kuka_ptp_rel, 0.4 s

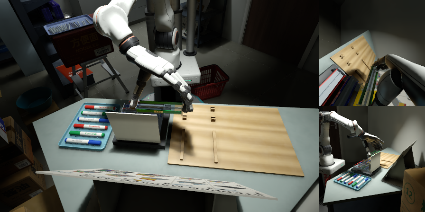R joints 21 10 95 25 79 -145, 648 -59 147, 41 -5 -91, 22 97 5, 136, tips -2 -17 171, 32 156 174, 5 152 178, -20 169 166, -52 171 125. Torso joints 340. Base. Camera 1128 -48 593, -73 -2 -69, 4 100 -7

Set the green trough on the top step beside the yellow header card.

PTP_REL {A1 6.72, A2 3.18, A3 -2.80, A4 -1.93, A5 5.64, A6 -7.16}
GRIP(134.7)
